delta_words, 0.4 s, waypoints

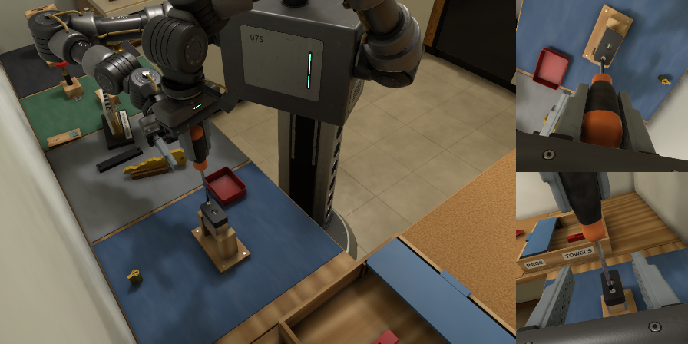R -166 553 582, 53 26 -81, -84 0 -55, 60. L -134 491 539, 0 100 0, -67 0 -74, 29. Base. Camera 1689, -3 72 69, 100 4 0

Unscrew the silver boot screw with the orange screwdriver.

R right 0 L near 2 cw 56 close 29 B500500500
